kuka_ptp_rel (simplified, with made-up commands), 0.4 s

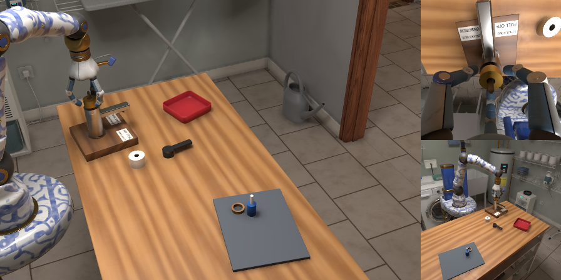R joints -19 11 26 105 -5 66 165, 363 266 1005, 0 0 -100, -48 -88 0, 51, tips 0 -34 147, 29 17 146, -29 16 146. Torso joints 474. Base. Camera 238 -1134 1847, 28 75 -60, 93 -38 -3

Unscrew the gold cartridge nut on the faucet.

GRIP(36.5)
SET_thumb({thumb_x 0.0, thumb_y 10.2, thumb_z 0.0})
SET_index({index_x -5.8, index_y -4.2, index_z 0.8})
SET_middle({middle_x 7.3, middle_y -3.2, middle_z 0.8})
